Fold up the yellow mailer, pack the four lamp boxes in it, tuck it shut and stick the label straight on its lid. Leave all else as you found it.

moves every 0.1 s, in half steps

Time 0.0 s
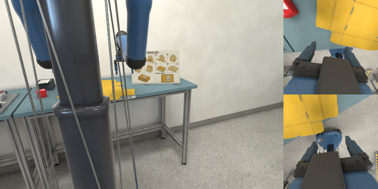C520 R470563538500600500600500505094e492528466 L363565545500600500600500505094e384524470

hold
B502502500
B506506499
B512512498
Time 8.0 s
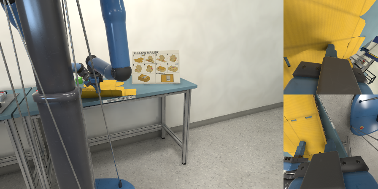C520 R423593537499597525504525403000e475541460 L414605581558581503581442501000e366533505

R523490574486502499500
R528500571488500499500
R529512566493500499500
R527524562497502498500
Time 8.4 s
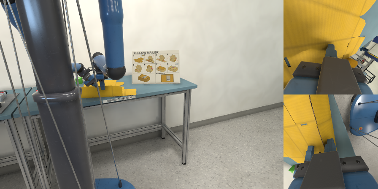C520 R428594551499598517504517402000e466542470 L414605581558581503581442501000e366533505

R520530552500502497500 L502520491
R510532539
R505534529
R504536524
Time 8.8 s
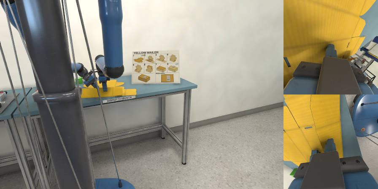C520 R430599558499598517503517402000e464541476 L414605581558581503581442501000e366533505

R503544522
R504550521
R504548518
hold
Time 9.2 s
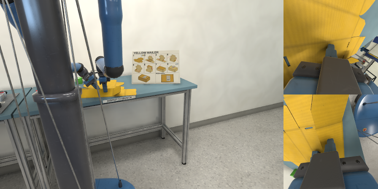C520 R430600559499598518503518402000e463541477 L414605580558581504581442501000e366533505

hold
hold
hold
hold
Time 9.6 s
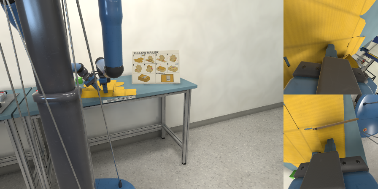C520 R430602560499598518503518402000e463541478 L414605580558581503581442501000e366533505

hold
hold
hold
hold
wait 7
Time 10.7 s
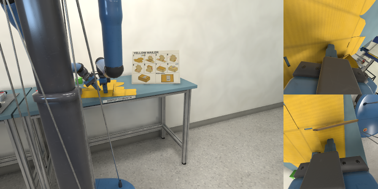C520 R430603560499598518503518402000e463541478 L414605580558581503581442501000e366533505

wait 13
R505522507
R504506501
R503488492
R503470480
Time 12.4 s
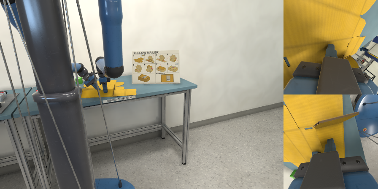C520 R430601559499598518503518402000e464541476 L414605580558581502581442502000e366533505

R502460466
R492464455500500500500
R481472452
R480476451503500500500
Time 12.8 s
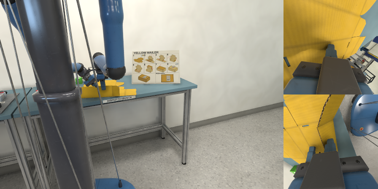C520 R428592550500598518503518402000e467542470 L414605580558581502581442502000e366533505

R482476455
R492472465502500501500
R499470479
R499482492
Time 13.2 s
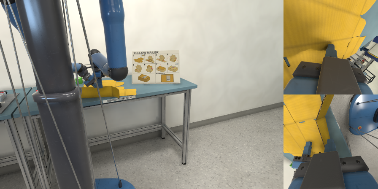C520 R426587542499598521503521402000e470542464 L414605580558581502581442502000e366533505

R500496500
hold
hold
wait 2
R501504506
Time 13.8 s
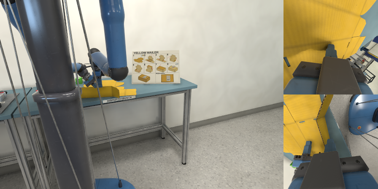C520 R426585541499598520503520402000e470542464 L414605580558581502581442502000e366533505

hold
R501502506
hold
hold
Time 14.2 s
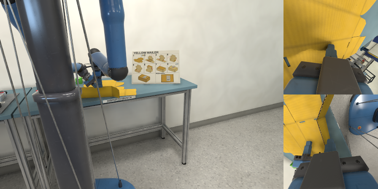C520 R426585541499598520503520402000e470542465 L414605580558581502581442502000e366533505

R517500501499512502540 L502496494498500503540
R536500500496526505540 L499470492495496503540
R547500499498534506540 L486446482485478509540
R554498496499538507540 L468436467473454515540
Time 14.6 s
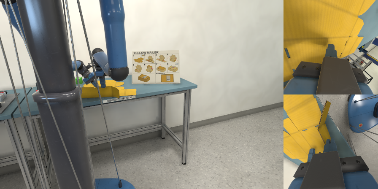C520 R431585542499598519490519402002e471542462 L413601579556583502582444507000e366535500

R565496492498544509540 L456440455467434520540
R572496493497550508526 L450448448461424523537
R565498495497546508500 L446454445464418523500
R552500498498540506500 L444460448470414522500
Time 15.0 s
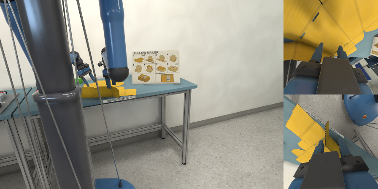C520 R447584540499599517452514413050e471541456 L402587568539592505567468566050e363539487

R543500501498532503500 L444470445474412520500
R536500500498524503500 L443478440477410520500
R520500498499514502500 L442490434484408518500
L439498432488408516500
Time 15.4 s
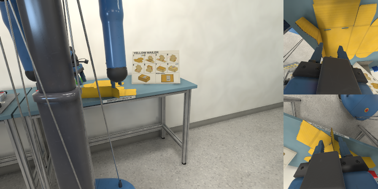C520 R455585540499599515436511424050e470540454 L389582555519598510511488599050e361542473

L440506430493408512500
L442512431499410512500
L452512444501428511500
L465508460502448507500
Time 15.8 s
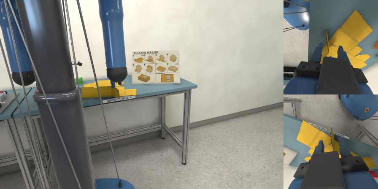C520 R454584540499599515436512424050e470540454 L377584540503599515450488586050e357541456

L482504478500470503500
hold
hold
hold
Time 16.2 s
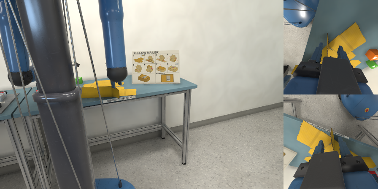C520 R454585540499599515436512424050e470540454 L374584538500599515439488578050e356541452

hold
R500500500
R501498498
R500498497
hold
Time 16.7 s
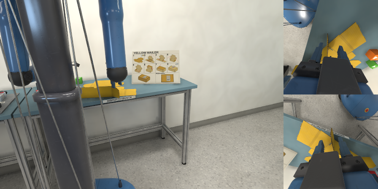C520 R455584540499599515436512424050e470540454 L374584538500599515439488578050e356541452

hold
hold
R500522497486500499480 L500522497487500500480
R500542497473502499500 L500542497474500500500
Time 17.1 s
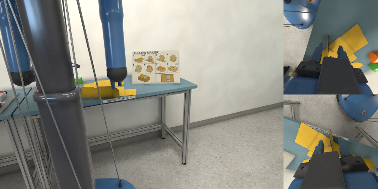C520 R454588539500600508436506423049e470541456 L374588537499600509439493579050e356541454

R499544502480502500500 L500546500480500500500
R500538503 L500538503491500498500
R501522498497500500500 L500522500
L500506497500500500500
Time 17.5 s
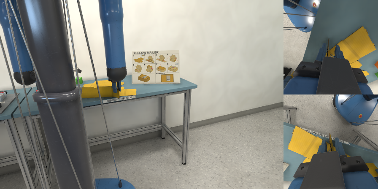C520 R454595540500600501436501424030e469541460 L374594538500600501439499579030e358541459

R500498497
hold
hold
hold
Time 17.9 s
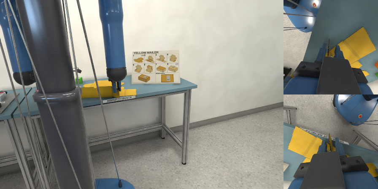C520 R454594539500600501436501424030e469541460 L374594537500600501439499579030e358541459

hold
R500500500500500500470 L498498499500500500470
L500498497
hold
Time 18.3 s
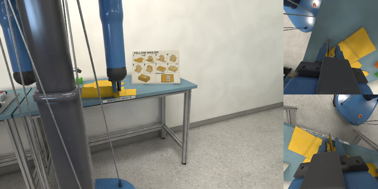C520 R454594539500600501436501424030e469541461 L374594537500600501439499579030e358541459

hold
hold
hold
R502500501500496500500 L499500502500504500500
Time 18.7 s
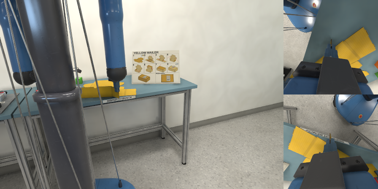C520 R454594539500600501436501424002e469541461 L374594537500600502439498579002e358541458

R505500509500476500500 L494500511500524500500
R511500521500452500500 L490500523500548500500
R512500533499430502500 L490500533498568499500
R511502541499414502500 L492500539497580500500
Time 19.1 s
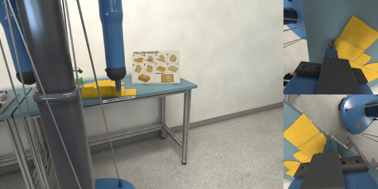C520 R457594544501600501465501406002e468542465 L372594542499600501468498595002e359542463

R503502545499410502500 L498500544498586499500
R497502546498410503500 L505500545498588499500
R488502544498408503500 L512502543498588499500
R479502542498408503500 L519502540498588499500
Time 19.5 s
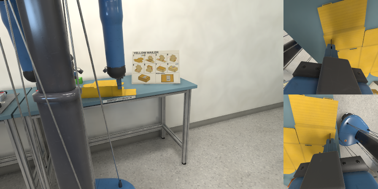C520 R457594555501600500541499409002e466542475 L373594552499600499542501591002e360542473

R473502537498410503500 L524502537498588499500
R468502534498410503500 L530500533500586497500
R463502527499410504500 L535500527501586498500
R458500521500410503500 L540500521501586498500
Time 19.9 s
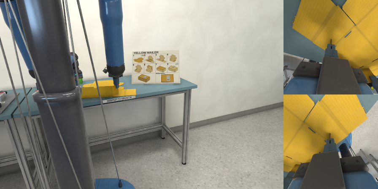C520 R450594562500600499590499457002e464541483 L379594559500600498589501545002e362541481

R456500514500410503500 L542500515503586500500
R455500505499412502500 L542498508501586498500
R456500498499412502500 L543498501501586498500
R458500492499412502500 L542500495501584498500
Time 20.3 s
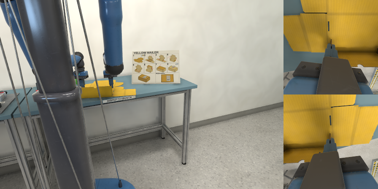C520 R440594563500600499597500525002e462540487 L389594560500600498598500479002e365540485

R460500483500412500500 L540500488501584498500
R463500476500410500500 L538498481501586498500
R468500470498410499500 L533500475501586498500
R473500466498414499500 L528500471500584500500
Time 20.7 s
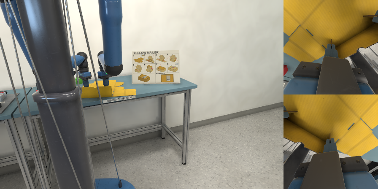C520 R431594557499600500559501581002e461540484 L397594556501600499564499424002e366540483

R484500469498428499500 L519500472500570500500
R490502477500446497500 L513500477502552501500
R494502488500470497500 L506500487502528501500
R498502496
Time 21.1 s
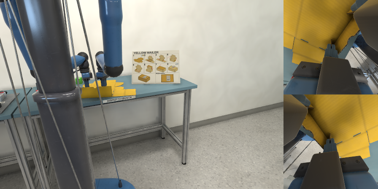C520 R429594553498600500530501595002e462541481 L399594552501600500538499407002e365541480

hold
hold
hold
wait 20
R502502501500502497500 L500500503499500502500
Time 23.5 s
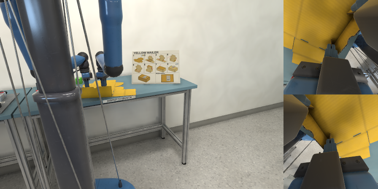C520 R429594553498600499530501596002e462541481 L399594552501600499538499408002e365541480

R506502512498524496500 L494500513499476502500
R513502526501552496500 L486500524500448503500
R522502533501576496500 L475500531500424503500
R531502535501590496500 L467500532500412503500
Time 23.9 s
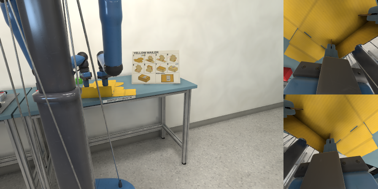C520 R432594558499600499562502579002e461540484 L396594556500600499569499428002e366540483

R539502531501594496500 L459500526502406501500
R541500525500592497500 L457500519502408501500
R537500514500578497500 L463500512502424501500
R529500508501558498500 L472500506502444501500
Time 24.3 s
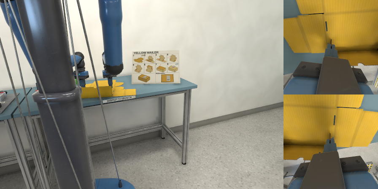C520 R439594563500600499596501528002e462540487 L389594561500600498598499481002e365540485

R515500504501532498500 L485498503502468501500
R504500501
L500500500
hold
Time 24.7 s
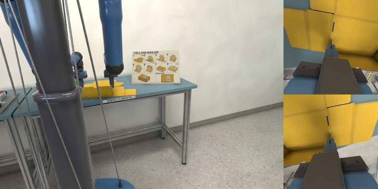C520 R442594563500600500600500508002e462540487 L386594561500600499600500501002e364540485

R500500500498500499538 L500500500500500500538
hold
hold
hold
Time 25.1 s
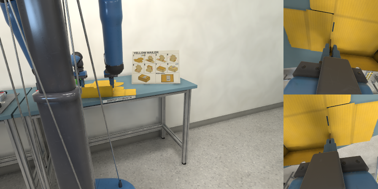C520 R442594563500600499600500508009e462540487 L386594561500600499600500501021e364540485

R500500500
hold
hold
hold
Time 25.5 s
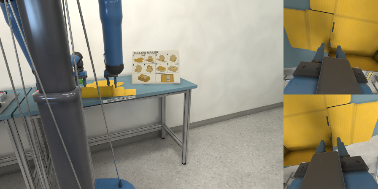C520 R442594563500600499600500508040e462540487 L386594561500600499600500501040e364540485

R500496500 L501496498
R500476500 L500476500
R499460504502502501500 L499460504501500498500
R502470520502508507500 L496470518502496494500
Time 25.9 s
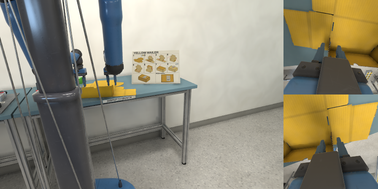C520 R442590564500600499600500507040e462540488 L386590562501600499600499501040e364540485

R508490539503514512500 L492490537501492488500
R521514564501514511500 L478516564503490487500
R534532590500510510500 L462534587503492487500
R546540603501500506500 L445540599501498493500
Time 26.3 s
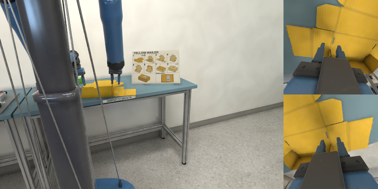C520 R448593580491600501600509498040e463537498 L379593577511599501599489507040e363537495

R554540603500492500500 L435540599500504500500
R547536586498490499500 L441536581499504504500
R536534561500492500500 L455532557499504504500
R521536532 L477534530
